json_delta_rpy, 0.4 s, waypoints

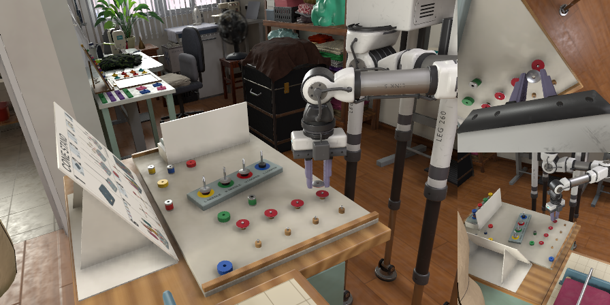R 545 128 62, 0 0 -100, -84 54 0, 27. Base. Camera 1040 666 501, -41 -80 -44, -86 50 -10

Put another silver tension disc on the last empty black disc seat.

{"arm": {"position": {"x": 17.6, "y": -159.8, "z": 35.9}, "rotation": {"roll": -0.5, "pitch": 0.2, "yaw": -0.9}, "grip": 0.01}, "base": {"forward": -0.1, "left": 0.1, "turn_left": 0.0}}
